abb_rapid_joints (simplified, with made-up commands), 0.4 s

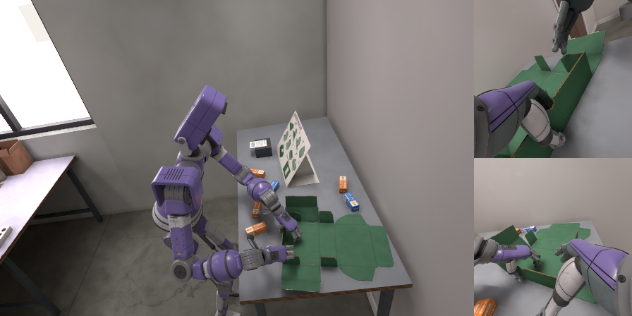R joints 17 32 9 111 72 -72 14, 419 -199 105, -13 69 -71, 99 12 -6, 96, tips 15 -20 118, 21 114 120, -1 107 122, -12 116 116. L joints 48 12 -54 98 14 -70 26, 457 -67 17, 0 -2 -100, -86 52 -1, 50, tips 16 -12 124, 21 -77 125, 4 -77 125, -12 -80 122. Torso joints 467. Base. Camera 592 -1043 1226, -24 78 -58, 97 18 -17
T_ROB_R: MoveAbsJ [17.4,31.7,9.0,111.3,72.2,-71.9,13.8], v10, fine, tool0;
T_ROB_R: g_MoveTo 96.0;
T_ROB_R: Set_thumb [14.9,-20.0,118.2];
T_ROB_R: Set_index [20.8,114.2,119.7];
T_ROB_R: Set_middle [-1.1,107.2,122.2];
T_ROB_R: Set_ring [-12.1,116.4,116.3];
T_ROB_L: MoveAbsJ [48.3,11.6,-53.5,97.8,13.7,-69.7,26.4], v10, fine, tool0;
T_ROB_L: g_MoveTo 50.0;
T_ROB_L: Set_thumb [15.8,-12.2,124.3];
T_ROB_L: Set_index [20.8,-77.0,125.0];
T_ROB_L: Set_middle [3.9,-77.4,124.5];
T_ROB_L: Set_ring [-12.3,-79.7,121.6];
Set_torso [467.3];
Set_base [0.0,0.0,0.0];

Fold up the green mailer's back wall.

T_ROB_R: MoveAbsJ [37.8,30.5,-1.1,98.9,62.5,-75.1,27.1], v300, fine, tool0;
T_ROB_R: Set_thumb [14.9,-20.1,118.1];
T_ROB_R: Set_middle [0.9,113.4,121.2];
T_ROB_R: Set_ring [-12.1,114.5,116.5];
T_ROB_L: MoveAbsJ [48.6,11.3,-53.7,96.2,14.3,-69.7,25.9], v20, fine, tool0;
T_ROB_L: g_MoveTo 48.8;
T_ROB_L: Set_thumb [13.7,-17.2,124.3];
T_ROB_L: Set_index [20.9,-80.2,125.9];
T_ROB_L: Set_middle [3.9,-80.7,126.6];
Set_base [0.1,0.1,0.0];
